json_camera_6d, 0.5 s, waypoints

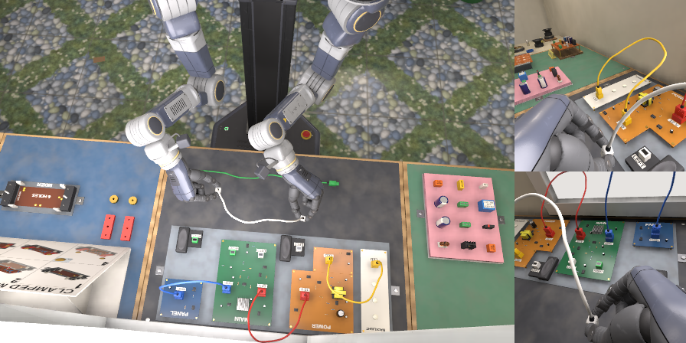R -111 47 1040, 69 15 70, -8 99 -13, 1, tips 17 35 124, 18 58 126, 6 45 62, -10 43 56, -22 42 51. L 121 113 1036, -1 82 57, -93 -21 30, 2, tips 15 -33 124, 16 -57 126, 7 -44 64, -10 -41 58, -22 -41 52. Base. Camera 1092, -1 -38 -92
{"right": {"position": [-0.111, 0.047, 1.040], "rotation": [0.715, -0.038, -0.698, -0.078, 0.988, -0.133], "gripper": 0.001, "thumb": [0.017, 0.035, 0.124], "index": [0.018, 0.058, 0.126], "middle": [0.006, 0.045, 0.062], "ring": [-0.010, 0.043, 0.056], "little": [-0.022, 0.042, 0.051]}, "left": {"position": [0.121, 0.113, 1.036], "rotation": [-0.367, 0.525, -0.768, -0.930, -0.213, 0.299], "gripper": 0.002, "thumb": [0.015, -0.033, 0.124], "index": [0.016, -0.057, 0.126], "middle": [0.007, -0.044, 0.064], "ring": [-0.010, -0.041, 0.058], "little": [-0.022, -0.041, 0.052]}, "base": [0.000, 0.000, 0.000]}

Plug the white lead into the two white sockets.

{"right": {"position": [-0.111, 0.047, 1.041], "rotation": [0.717, -0.038, -0.696, -0.078, 0.988, -0.134], "gripper": 0.000, "thumb": [0.020, 0.052, 0.119], "index": [0.019, 0.041, 0.119], "middle": [0.006, 0.045, 0.062], "ring": [-0.010, 0.043, 0.055], "little": [-0.022, 0.042, 0.051]}, "left": {"position": [0.113, 0.174, 1.038], "rotation": [-0.120, 0.418, -0.901, -0.991, -0.105, 0.083], "gripper": 0.000, "thumb": [0.016, -0.042, 0.122], "index": [0.018, -0.048, 0.123], "middle": [0.007, -0.044, 0.064], "ring": [-0.011, -0.042, 0.057], "little": [-0.021, -0.040, 0.053]}, "base": [0.000, 0.000, 0.000]}
